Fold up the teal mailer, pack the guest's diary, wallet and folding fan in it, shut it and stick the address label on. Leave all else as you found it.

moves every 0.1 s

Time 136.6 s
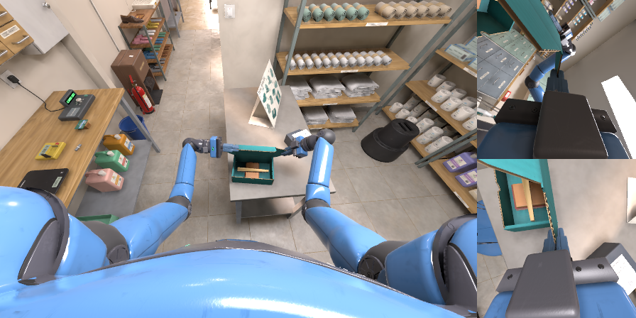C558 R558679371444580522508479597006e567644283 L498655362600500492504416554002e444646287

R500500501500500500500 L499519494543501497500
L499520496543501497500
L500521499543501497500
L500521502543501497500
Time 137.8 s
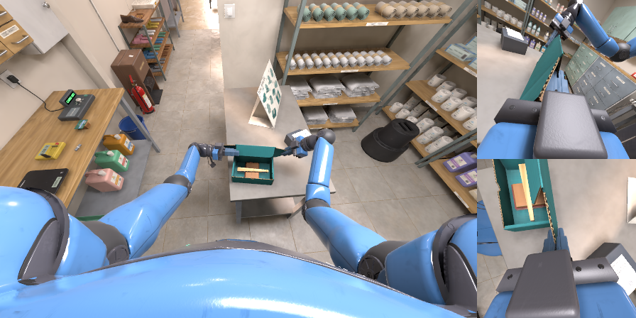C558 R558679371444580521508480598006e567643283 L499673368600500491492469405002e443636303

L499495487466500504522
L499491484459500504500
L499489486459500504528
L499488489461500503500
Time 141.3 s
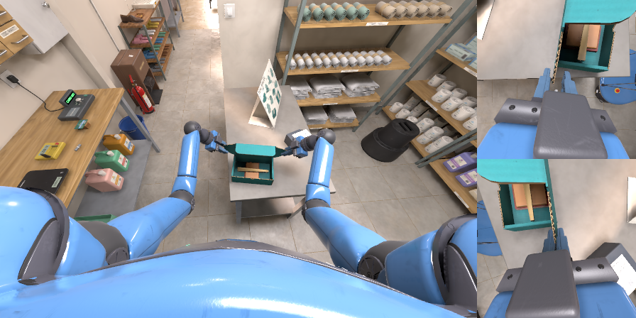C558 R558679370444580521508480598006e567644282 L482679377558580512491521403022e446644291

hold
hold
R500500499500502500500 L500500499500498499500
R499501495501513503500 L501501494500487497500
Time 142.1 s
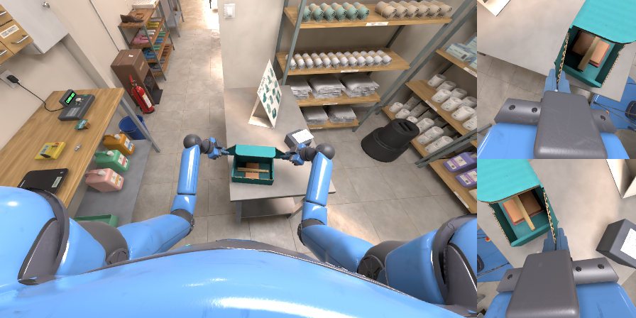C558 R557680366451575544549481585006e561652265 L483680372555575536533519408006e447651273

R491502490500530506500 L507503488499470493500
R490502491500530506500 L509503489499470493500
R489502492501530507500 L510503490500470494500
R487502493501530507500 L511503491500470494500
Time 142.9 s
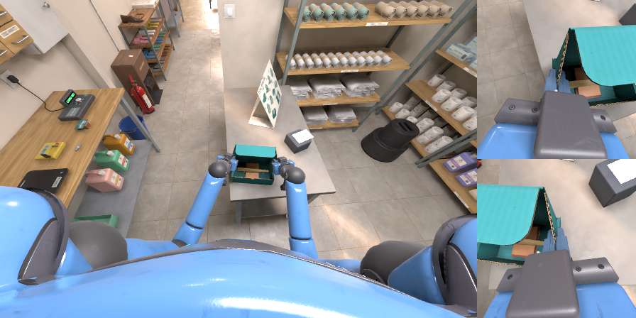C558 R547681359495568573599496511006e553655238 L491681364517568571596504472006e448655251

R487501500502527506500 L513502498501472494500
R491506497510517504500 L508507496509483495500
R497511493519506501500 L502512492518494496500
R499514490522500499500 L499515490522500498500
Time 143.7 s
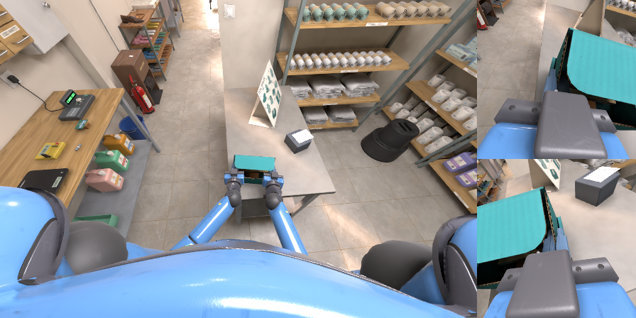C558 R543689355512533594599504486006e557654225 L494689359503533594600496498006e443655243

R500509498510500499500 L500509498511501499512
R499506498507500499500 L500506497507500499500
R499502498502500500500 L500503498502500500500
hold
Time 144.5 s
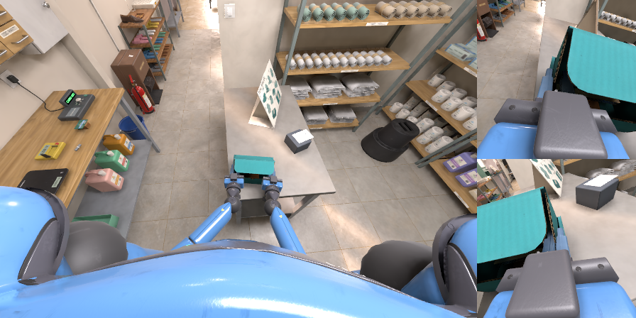C558 R543691354512522597599505486006e557654224 L494692358504523597600495497018e442655242

L497490460499499500482
L480487464493493497500
R500500500500500500500 L460486483485485495500
L460485506478481494500
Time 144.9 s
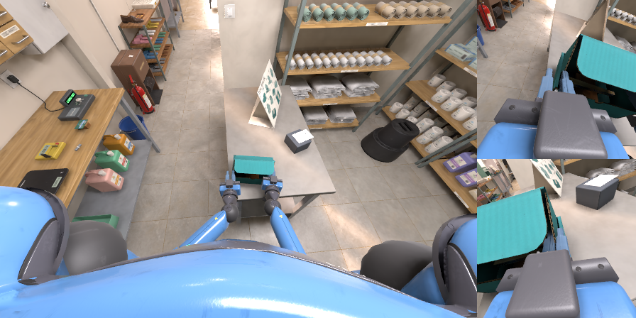C558 R543691355512522597599505487006e558654225 L485686346495534594599492508018e433654234

L472482524473483495500
L489482537472492494500
L501483543474503490500
L512485544477511486500
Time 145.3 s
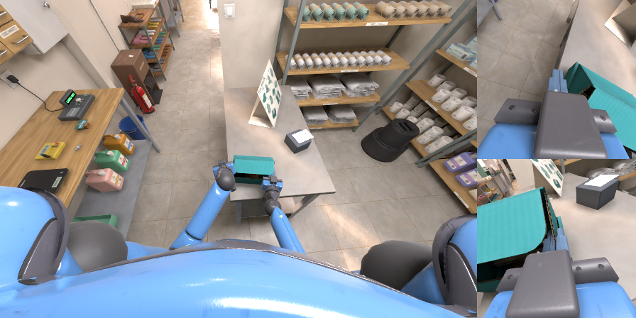C558 R543691354512523597599505487006e557654224 L478680357488564575596490525000e446655248

L522488543479515483500
L534493535478517484500
L545498524476519486500
L552504514475521486500
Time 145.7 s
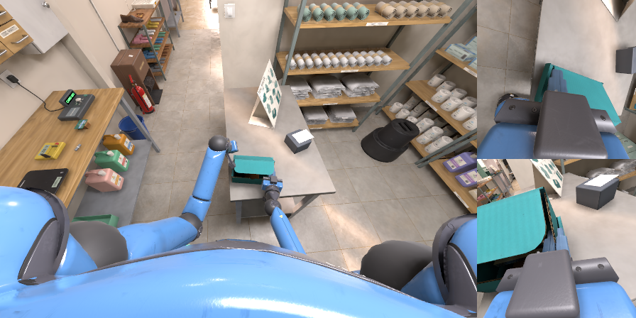C558 R543691354512522597599505487006e558654224 L490676373520585549596473508000e455650276

L555508507476521486500
L553510500478519484500
L550510495479516482500
L536511491484510485500
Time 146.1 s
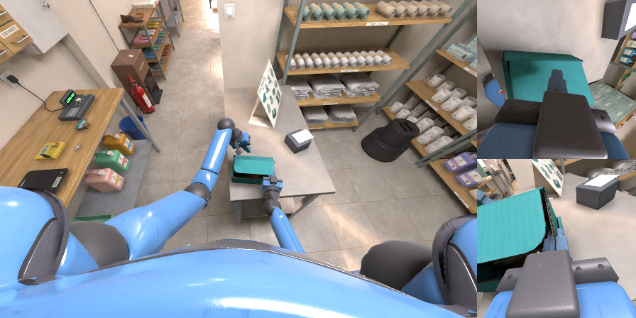C558 R543691354512522597599505487006e557654224 L516680375552586503585449493000e462637298

L516512487
L503512487498501498500
hold
hold
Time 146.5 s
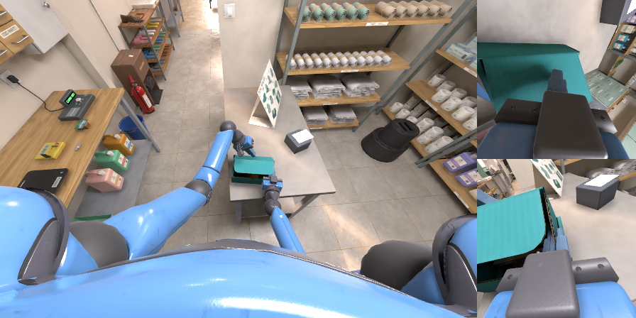C558 R543691354512522597599505487006e557654225 L520684371557582495581442493000e462637299

hold
R500500500500500500512
hold
hold
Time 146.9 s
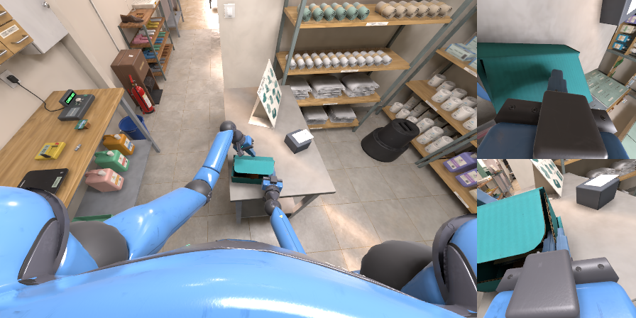C558 R543691354512522597599505487013e557654224 L520684371557582495581442493000e462637298

hold
R499500498
R498497486
R497494473
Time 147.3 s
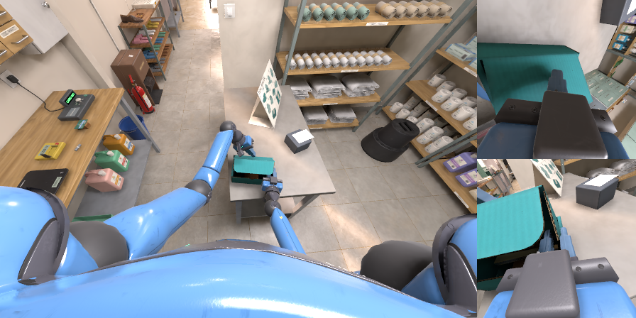C558 R543691351512523597599505487018e558653222 L520684371557582495581442493000e462637298

R496492468
R495491468500501500482
R490489467498503502500 L500501498
R485487469494506506500 L500503497
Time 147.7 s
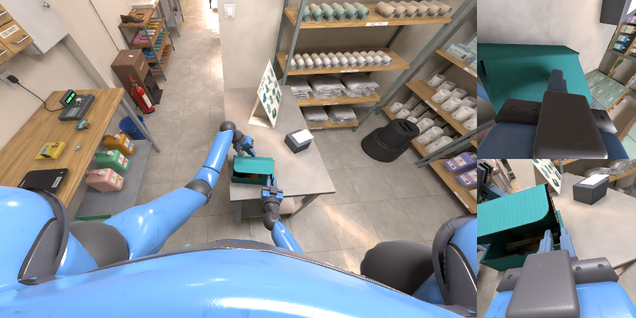C558 R541688339513523596599505485018e567650213 L520684371557582495582442493000e462637298

R481489482487509511500 L500504497
R477493496481509516500 L500505496
R472495502477502519500 L500506495
R468494503477494521500 L500506495
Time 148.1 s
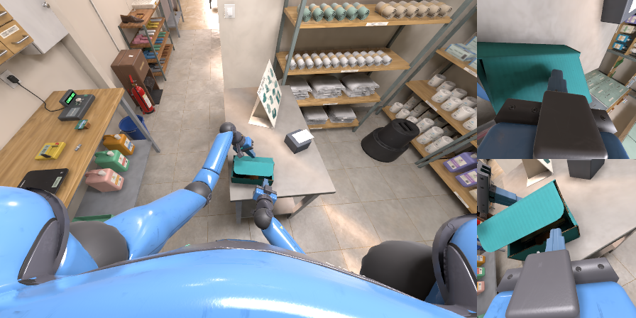C558 R530683332514551585594521472000e569651218 L520685370557582495581442493000e462638297

R468492503481486521500 L500506496
R470491503486480520500
R474490502490478518500 L500504498
R483492502495485512500
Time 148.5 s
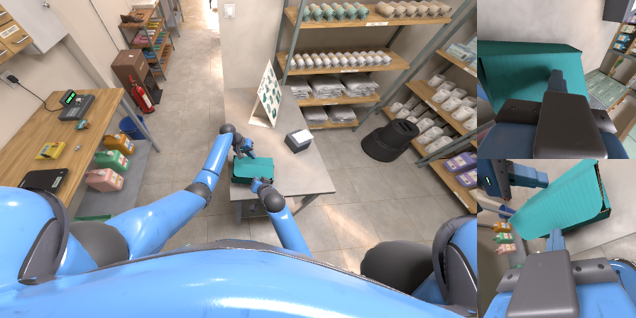C558 R517680333476568569590543489000e561653220 L520686369557582495581442493000e461639296

R494496502499494505500
hold
hold
hold
hold
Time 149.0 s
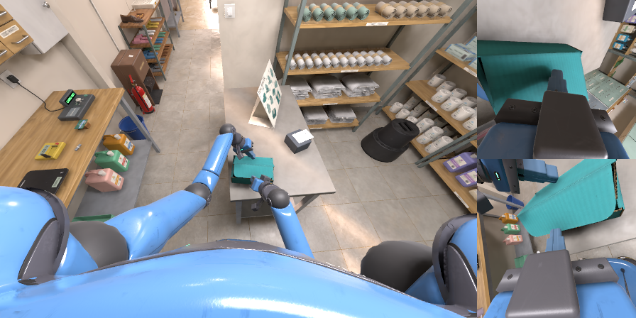C558 R515679333469568567588547493000e560653220 L520686369557582495581442493000e461639296

R499508504 L499503497
R498515508 L497503495
R499513507 L497503496
R500508505 L498503497
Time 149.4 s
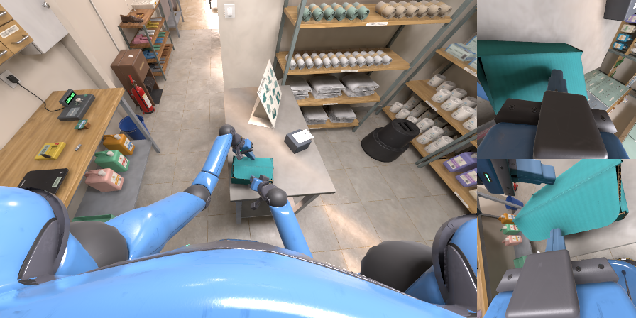C558 R515683336469568567588547493000e559653222 L519686368558582495581442493000e461640295

R500508506 L499503498
R501508508 L499503498
R501508509 L499504498
R501509509
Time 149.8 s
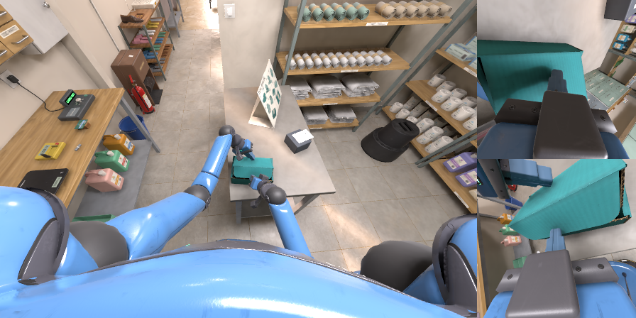C558 R515687339469568567588547493000e558654224 L519686368558582495581442493000e461640294

R501509509 L499505497
R500508507 L499505497
R500508504 L499506497500500501500
R500509500 L499507497
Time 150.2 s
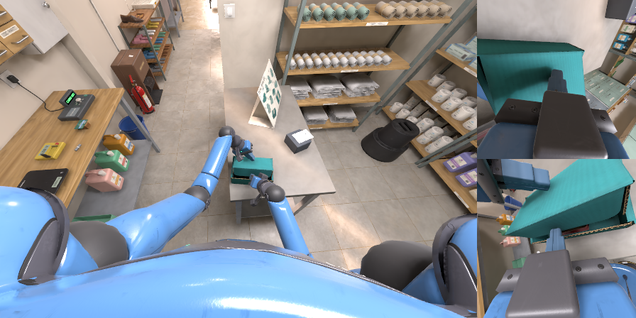C558 R515690341469568567588547493000e557654226 L519687367558582495581442493000e461640294

R500512497 L499507496
R499512495 L499508496
R499507497
hold
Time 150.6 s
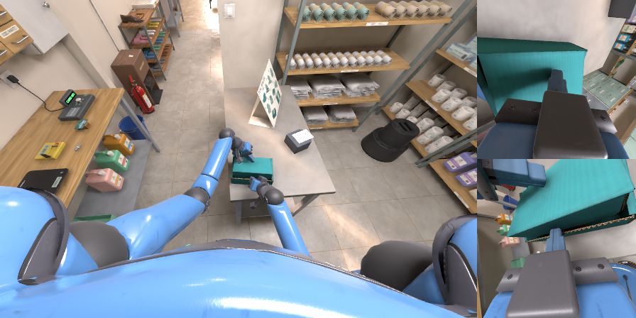C558 R515695340469568567588547493000e558654224 L519689366557582495581442493000e460641293

hold
R503493490 L498505497
R509486480 L497507495499499500500
R524482478 L497509494
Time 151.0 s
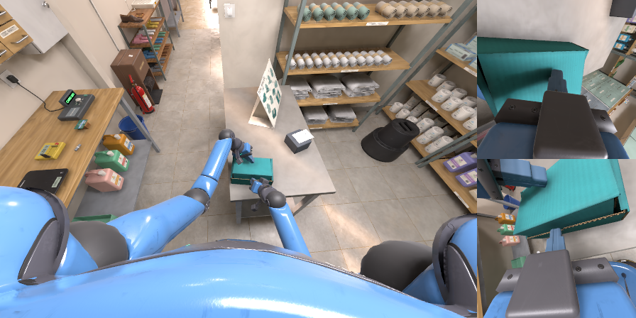C558 R517692335469568567588547493000e559653220 L518690365558582495581442494000e460642291

R536477482499501500500 L498509495
R527463489496503496500 L499510497500500501500
R511449497493506492500 L500510498
R504442501492508490500 L500510499
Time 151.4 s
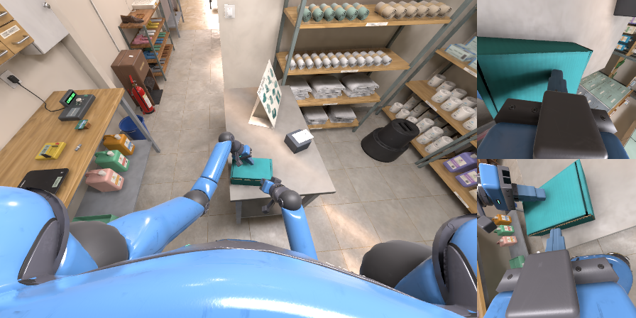C558 R528676330476573565590541487000e558652217 L518693364557582496582442494000e460643291

R503441501491508490500 L500509499
R503441500491508491500 L500508499
R502445499491508491500 L500507499
R501466500494505494500
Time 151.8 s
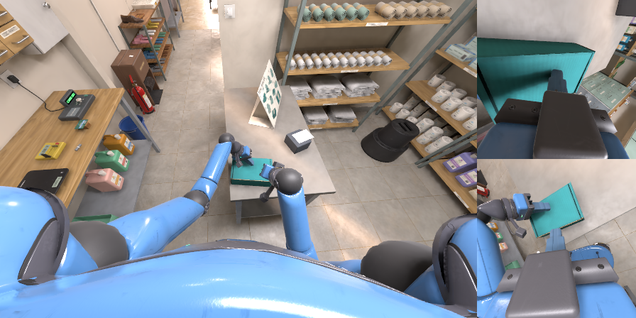C558 R529650330494582557592526472000e553655241 L518695364558582496581442494000e460643291

L500506499
R501499501499501500500 L500500499
L499492499
L496479500
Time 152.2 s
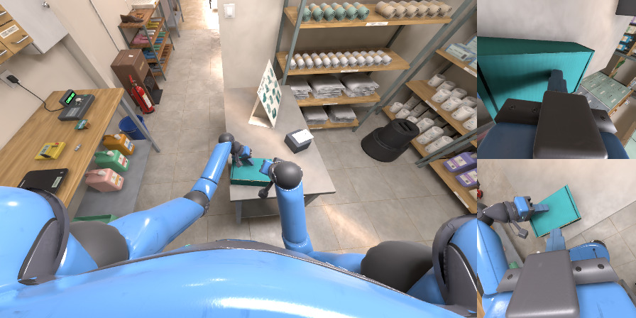C558 R529648329497584555592524470000e551655244 L518693363557582495582443494000e459643290

L493465502
L495452501501500500500
L499443500501499499500
R500500500 L501440500
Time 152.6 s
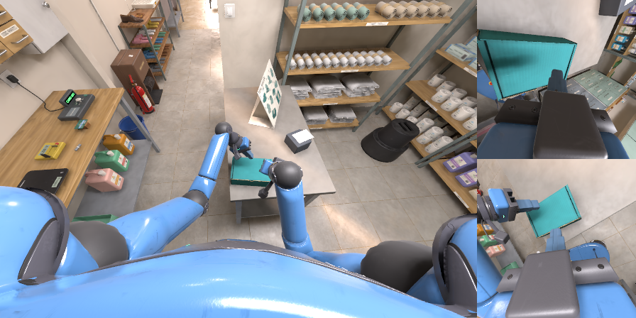C558 R529647329497584555592524470000e551655245 L516677364557582497582443494000e459642291

L501439501501500499500
L501439501501500499500
L501444500
L501465500
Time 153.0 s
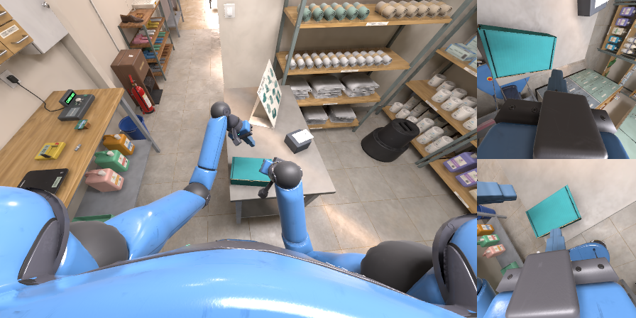C558 R529648329497584555592524470000e551655245 L516648364558581499581442494000e461638297

L501488500500500499500
L500499500
L500500500500500500500
L500500500
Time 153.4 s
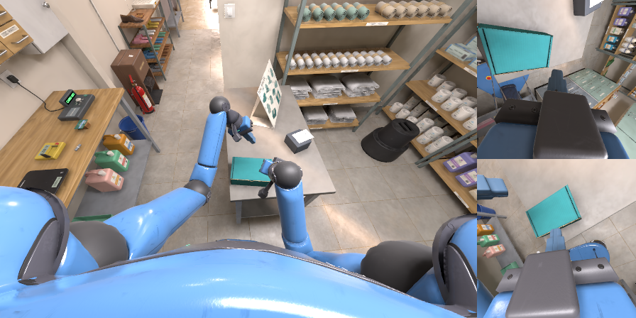C558 R529647329497584555592524470000e551655245 L516645364559581499581441494000e461637298

B502494504
B505483509
B508471515
B511461520
